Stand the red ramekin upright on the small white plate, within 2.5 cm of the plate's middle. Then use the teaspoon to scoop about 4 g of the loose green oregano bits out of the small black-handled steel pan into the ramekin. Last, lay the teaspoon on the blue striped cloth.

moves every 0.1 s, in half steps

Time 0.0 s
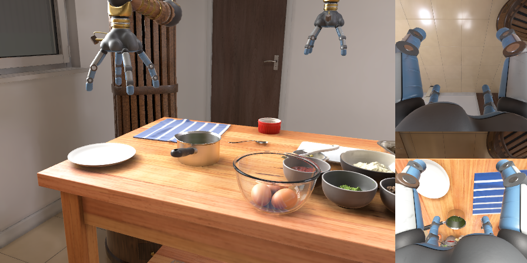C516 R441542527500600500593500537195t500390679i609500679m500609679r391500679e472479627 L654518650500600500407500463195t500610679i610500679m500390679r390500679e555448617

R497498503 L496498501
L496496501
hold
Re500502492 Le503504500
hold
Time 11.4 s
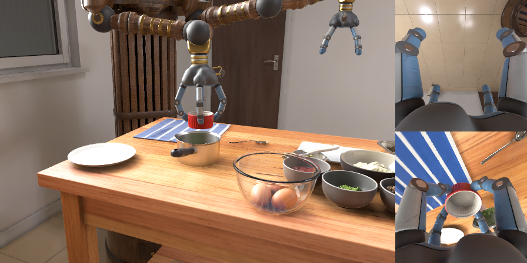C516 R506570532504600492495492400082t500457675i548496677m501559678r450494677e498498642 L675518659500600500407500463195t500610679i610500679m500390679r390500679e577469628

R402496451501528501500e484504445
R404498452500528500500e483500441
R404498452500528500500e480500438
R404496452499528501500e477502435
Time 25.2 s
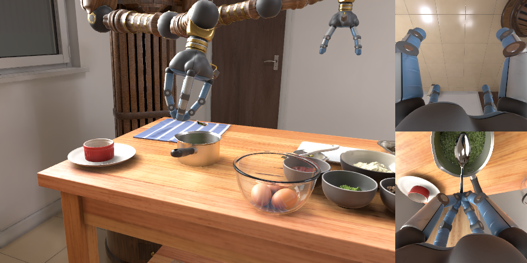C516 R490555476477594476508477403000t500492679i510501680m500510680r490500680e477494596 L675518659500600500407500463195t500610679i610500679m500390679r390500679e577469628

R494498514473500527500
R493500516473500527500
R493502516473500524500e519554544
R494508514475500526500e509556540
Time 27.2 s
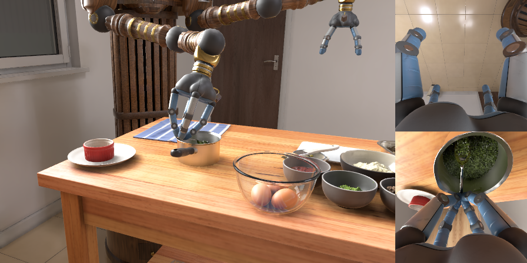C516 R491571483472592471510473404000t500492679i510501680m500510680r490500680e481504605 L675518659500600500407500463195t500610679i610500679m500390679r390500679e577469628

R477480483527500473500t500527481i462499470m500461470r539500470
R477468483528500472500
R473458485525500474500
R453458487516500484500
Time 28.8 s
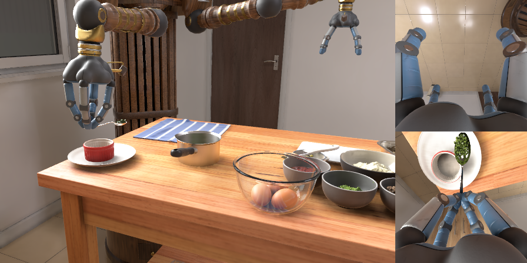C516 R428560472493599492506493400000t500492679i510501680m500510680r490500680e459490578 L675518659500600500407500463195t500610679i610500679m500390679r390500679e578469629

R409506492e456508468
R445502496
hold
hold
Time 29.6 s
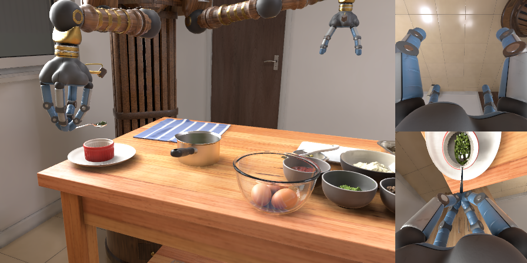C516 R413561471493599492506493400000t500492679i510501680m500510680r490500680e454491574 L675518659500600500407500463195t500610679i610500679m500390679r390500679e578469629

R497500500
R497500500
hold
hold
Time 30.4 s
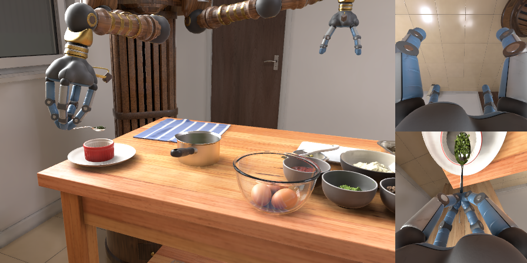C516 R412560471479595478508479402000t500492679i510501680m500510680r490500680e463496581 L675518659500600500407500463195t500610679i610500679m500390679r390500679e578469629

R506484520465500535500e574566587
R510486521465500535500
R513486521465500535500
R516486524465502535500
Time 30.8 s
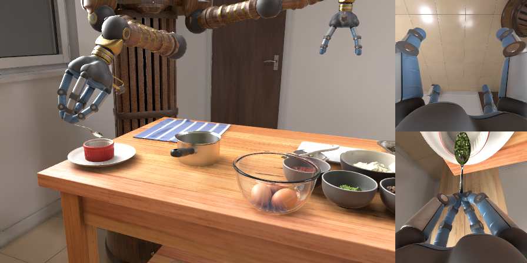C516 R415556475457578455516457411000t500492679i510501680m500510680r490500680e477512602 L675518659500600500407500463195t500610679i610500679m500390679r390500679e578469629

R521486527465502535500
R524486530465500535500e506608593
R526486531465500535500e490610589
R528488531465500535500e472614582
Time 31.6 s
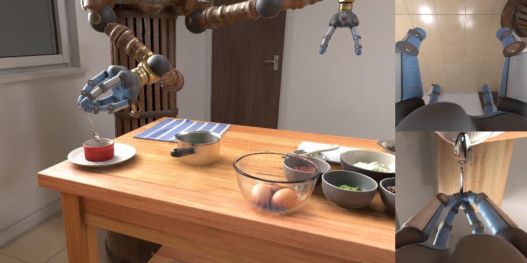C516 R424549483434531432538436434000t500492679i510501680m500510680r490500680e473551633 L675518659500600500407500463195t500610679i610500679m500390679r390500679e577469628

R537440497504500496500
R565454494511500489500e540430474
R586484490514500486500e538426473
R595498487516500484500e528430469
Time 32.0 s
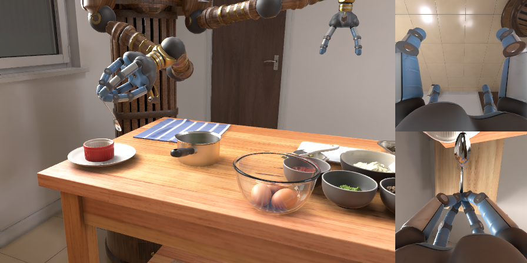C516 R441542481437542435533439428000t500492679i510501680m500510680r490500680e481538630 L675518659500600500407500463195t500610679i610500679m500390679r390500679e578469629

R595504487517500483500e523432463
R595504487517500483500e518430462
R596504488517500483500e514430458
R596504488517500483500e507430456
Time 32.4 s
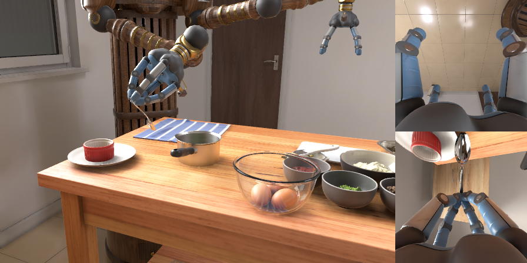C516 R463544479442557442526445421000t500492679i510501680m500510680r490500680e485524623 L675518659500600500407500463195t500610679i610500679m500390679r390500679e577469628

R596506488517498483500e500432449
R596506488516498482500e494430443
R593510488516500482500e484432434
R588518488517500483500e472436427
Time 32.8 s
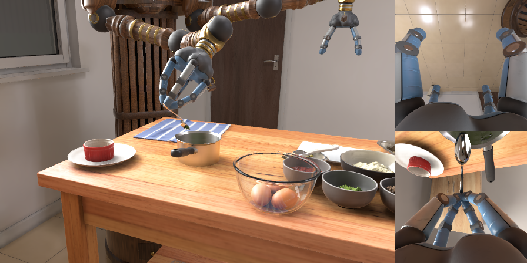C516 R483546476449569448520451415000t500492679i510501680m500510680r490500680e484509611 L675518659500600500407500463195t500610679i610500679m500390679r390500679e577469628

R574526488517498483500e463444427
R541518496510498487500
R510506501
hold
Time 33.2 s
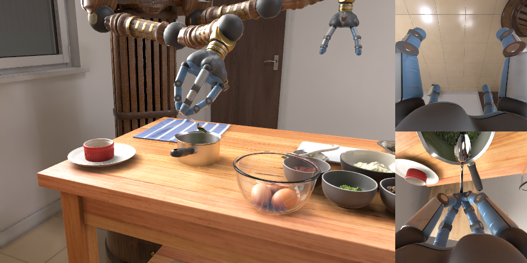C516 R494550475454576454517456412000t500492679i510501680m500510680r490500680e480502603 L675518659500600500407500463195t500610679i610500679m500390679r390500679e577469628

R494498503500498497500
R496498501
hold
R497504503
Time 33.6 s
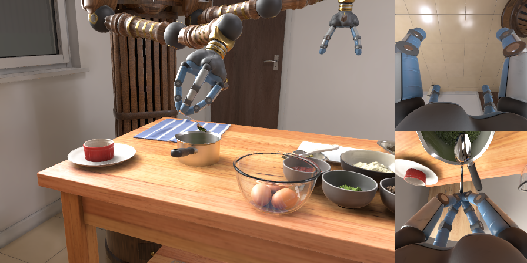C516 R494550475455576453517456412000t500492679i510501680m500510680r490500680e481502603 L675518659500600500407500463195t500610679i610500679m500390679r390500679e577469628

R501532507493500507500
R506560511487500513500
R503570511490500510500
R500560508493500504500
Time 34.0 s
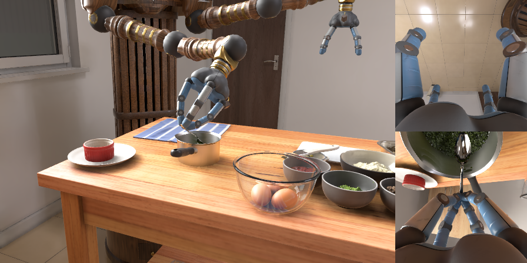C516 R495563476450570449520452415000t500492679i510501680m500510680r490500680e480511605 L675518659500600500407500463195t500610679i610500679m500390679r390500679e577469628

R500546506494500503500
R501534510
R506522514507498493500
R510516518514498486500m500462469
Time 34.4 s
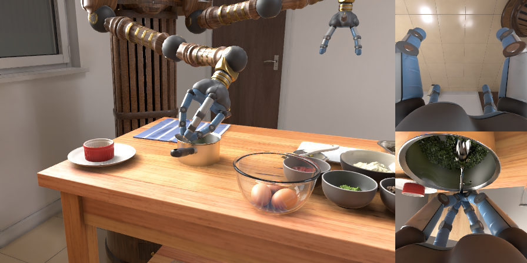C516 R497570478452572450519453414000t500492679i510501679m500510680r490501680e479515605 L675518659500600500407500463195t500610679i610500679m500390679r390500679e577469628

R511514520518500482500t500524483i465499474m500464472r536499473e497466477
R510514516520500480500t500519487i472499480m500471479r529499479
R499502504518500482500r529499480
R486490494518500482500
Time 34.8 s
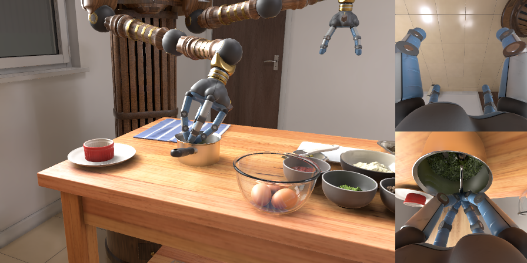C516 R499573480461583460514462409000t500491679i510501679m500510680r490500680e479509603 L675518659500600500407500463195t500610679i610500679m500390679r390500679e577469628

R480482486521500479500t500521486i470499479m500470478r531500478
R477482483525500474500t500524484i466499475m500466475r534500475
R476482485525500472500t500526482i463499472m500463472r537500472
R475478486524500470500t500527481i462499470m500462470r538500470
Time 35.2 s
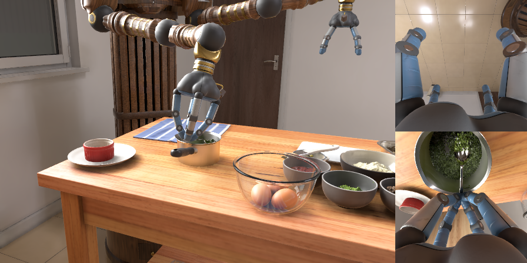C516 R496570477478594475508477403000t500491679i510501679m500510680r490500680e473499592 L675518659500600500407500463195t500610679i610500679m500390679r390500679e577469628

R475466486520498469500
R472454486518498470500
R455458492513500482500e465462459
R431468496506500494500
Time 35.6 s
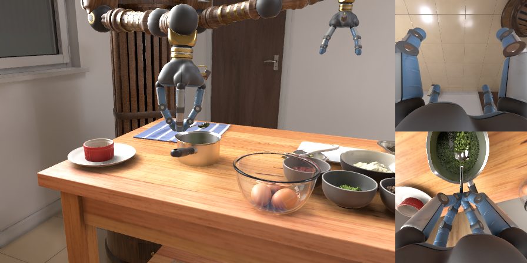C516 R490562474496599488506488401000t500491679i510501679m500510680r490500680e467490585 L675518659500600500407500463195t500610679i610500679m500390679r390500679e578469629

R415482497
R404494497501500501500
R401500497503500503500e484502484
R400500496
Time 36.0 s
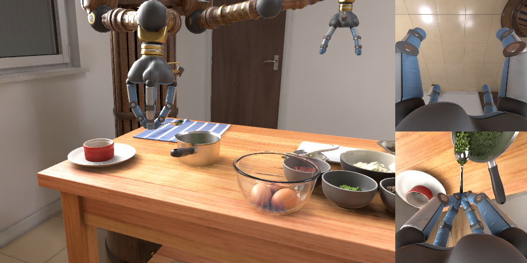C516 R470561473496599489506489401000t500491679i510501679m500510680r490500680e468490586 L675518659500600500407500463195t500610679i610500679m500390679r390500679e578469628

R400496496
R400498496503502503500
R400498496e470506476
R400498496e470504473
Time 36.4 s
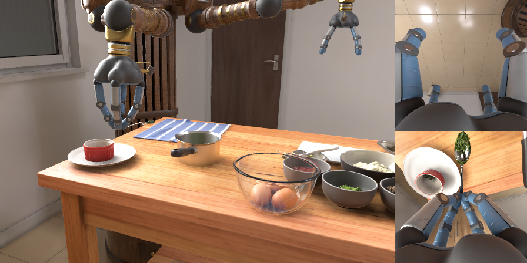C516 R446560472495599490506491401000t500491679i510501679m500510680r490500680e465491583 L675518659500600500407500463195t500610679i610500679m500390679r390500679e578469629

R402498496500500503500e470502473
R402500496501500504500e466504472
R402498496e463506472
R400500496501500501500e457504466
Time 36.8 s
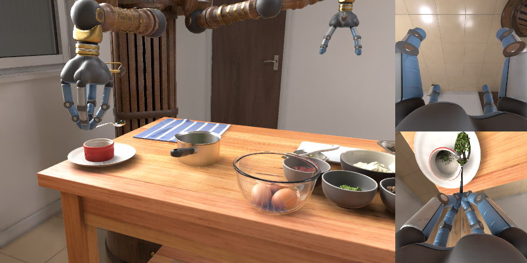C516 R424560470494599491506491401000t500491679i510501679m500510680r490500680e459491578 L675518659500600500407500463195t500610679i610500679m500390679r390500679e578469629

R402502496501500501500e456506468
R414506496501500501500e457512472
R448506499e470506479
R482500501
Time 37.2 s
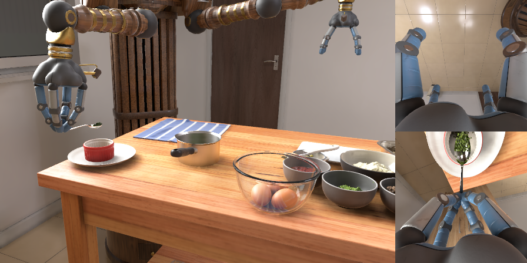C516 R409562469493599492506493400000t500491679i510501679m500510680r490500680e452491573 L675518659500600500407500463195t500610679i610500679m500390679r390500679e578470629

R500496503500500503500
hold
hold
hold
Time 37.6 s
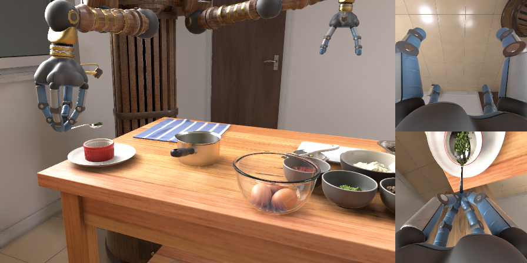C516 R410561469492599492506493400000t500491679i510501679m500510680r490500680e452491573 L675518659500600500407500463195t500610679i610500679m500390679r390500679e578470629

hold
hold
R503492508484500513500
R507486516470500527500
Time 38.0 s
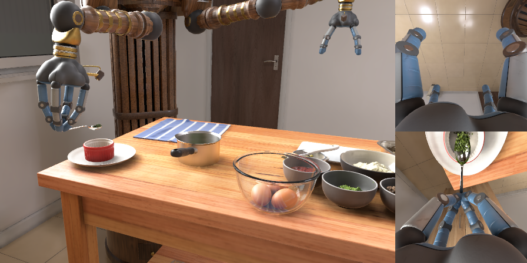C516 R410561470486598485507485401000t500491679i510501679m500510680r490500680e456493576 L675518658500600500407500463195t500610679i610500679m500390679r390500679e578470629

R516482521466500534500
R514484523465500535500
R514486523465500535500e564580592
R514486523465502535500e551586596
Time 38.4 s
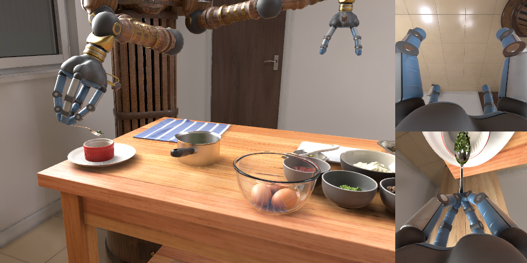C516 R413557474462584460514463408000t500491679i510501679m500510680r490500680e474508596 L675518659500600500407500463195t500610679i610500679m500390679r390500679e578470629

R518486524465502535500e536598597
R523486528465500535500e520608596
R524486530465500535500e505612595
R526488531465500535500e489612588
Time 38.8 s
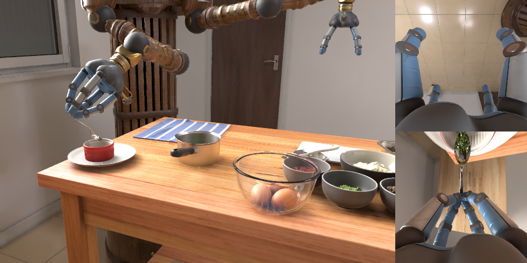C516 R417553479443558442526445421000t500491679i510501679m500510680r490500680e480529618 L675518659500600500407500463195t500610679i610500679m500390679r390500679e578469628

R527490530465500535500e471614581
R526492528466500534500e458608568
R514496517477500520500
hold
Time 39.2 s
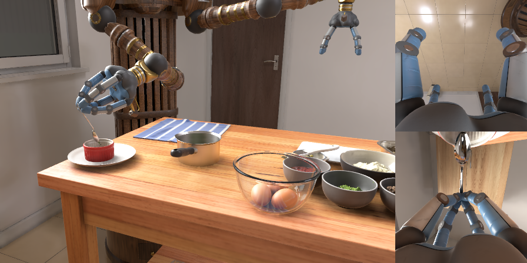C516 R422551483435534432537436432000t500491679i510501679m500510680r490500680e474550632 L675518659500600500407500463195t500610679i610500679m500390679r390500679e577469628

R497500503499500501500
R497500503
hold
hold
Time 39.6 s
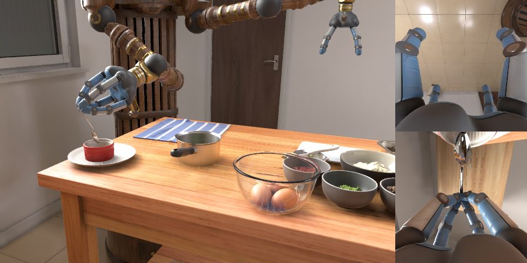C516 R422551483435534432537436433000t500491679i510501679m500509680r490500680e473550633 L675518659500600500407500463195t500610679i610500679m500390679r390500679e578469628

R499498501
R499496501
hold
hold
hold
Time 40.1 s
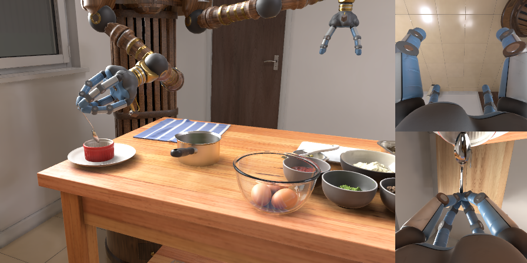C516 R422550483435534432537436432000t500491679i510501679m500509680r490500680e474550633 L675518659500600500407500463195t500610679i610500679m500390679r390500679e578469628

R513482518510512490500
R530468535518524479500
R544478547523530472500
R545498556524534467500e542404469
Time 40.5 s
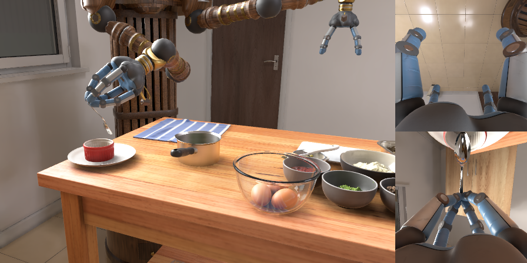C516 R428547490431549446518441422000t500491679i510501679m500509680r490500680e481537629 L675518659500600500407500463195t500610679i610500679m500390679r390500679e578469628

R545508562524536465500e537406472
R543512568523538463500e528414474
R543516573518538462500e524424482
R545518576517536460500e521430490
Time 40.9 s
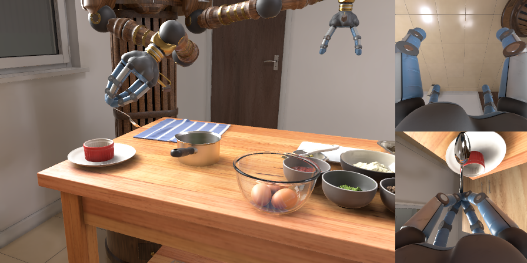C516 R439551506437573474481453414000t500491679i510501679m500509680r490500680e488520627 L675518659500600500407500463195t500610679i610500679m500390679r390500679e577469628

R547522583514536458500e521436501
R548522588511538458500e521442513
R550524589510536459500
R551526590507534459500
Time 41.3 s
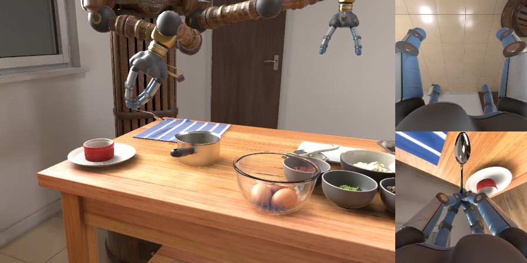C516 R450557525459591494447471420000t500491679i510501679m500509680r490500680e493508632 L675518659500600500407500463195t500610679i610500679m500390679r390500679e577469628

R551526590503534460500e521464547
R554526590501532462500
R555532586500530463500
R553544580498528467500
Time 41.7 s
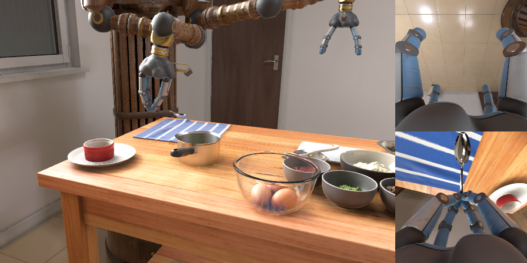C516 R464564544486599500424489436000t500491679i510501679m500509680r490500680e498503645 L675518659500600500407500463195t500610679i610500679m500390679r390500679e577469628

R541564561499520476500e507506552
R527580541500514483500e502518535
R513576521499508490500
R501562507
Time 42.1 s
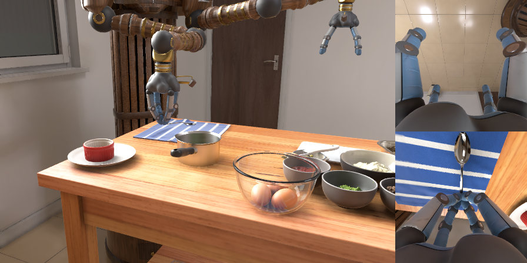C516 R471579554498600500416499445000t500491679i510501679m500509680r490500680e499507655 L675518659500600500407500463195t500610679i610500679m500390679r390500679e577469628

R497546503
R496530501
R497514503
hold
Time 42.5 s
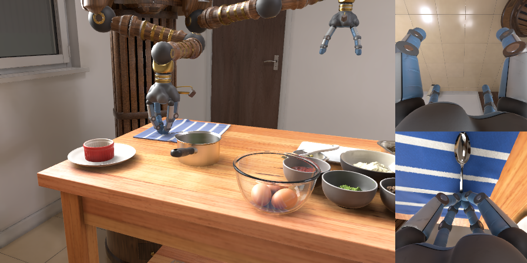C516 R471588554499600500416499445000t500492679i510501679m500510680r490500680e498511655 L675518659500600500407500463195t500610679i610500679m500390679r390500679e577469628

hold
R497498500
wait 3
R497498500
hold
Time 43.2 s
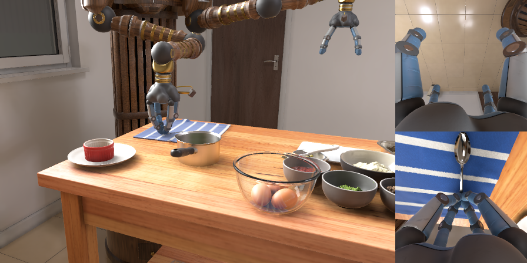C516 R471588554499600500416499445000t500491679i510501679m500509680r490500680e498511655 L675518659500600500407500463195t500610679i610500679m500390679r390500679e577469628

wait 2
Rt500522484i468499475m500468475r532500475
R499496501t500496497i497499493m500498493r505500490
R499494501t500470500i528499500m500531502r472500499
R497490500t500465501i534500501m500537501r466500501
